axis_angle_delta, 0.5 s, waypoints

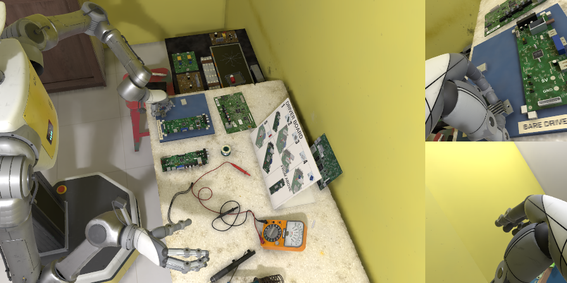R 482 -441 393, 98 9 -18, 15 -92 36, 104, tips 9 -10 133, 25 112 135, 7 113 135, -11 113 131. L 471 248 23, 0 0 -100, -94 -33 0, 7, tips 17 -35 122, 18 -69 124, 7 -47 70, -11 -45 61. Base. Camera 437 -728 1279, 14 53 -84, 97 -22 3

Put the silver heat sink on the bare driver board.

right position: 0.0 0.0 0.0
left position: 1.2 -1.0 2.5; rotation: 0.02 0.00 -1.00 17.8; gripper: 0.0; thumb: 0.0 -0.7 -0.1; index: 0.1 0.7 -0.3; middle: 0.0 -0.2 -0.3; ring: 0.0 -0.1 -0.1
base: 0.0 0.0 0.0
